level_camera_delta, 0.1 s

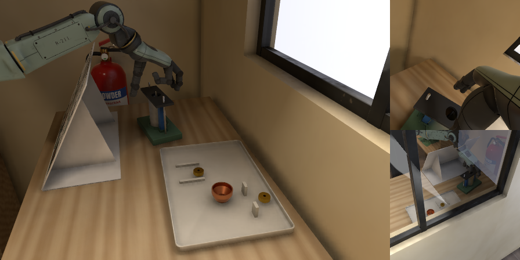R -125 335 870, -4 99 12, 90 -2 43, 115, tips 20 -13 147, 30 121 150, 8 125 150, -13 49 80. Camera 1289, 0 49 87, 100 0 0

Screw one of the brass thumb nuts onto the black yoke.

R502499496t500504501i500502499m500499500r500500499
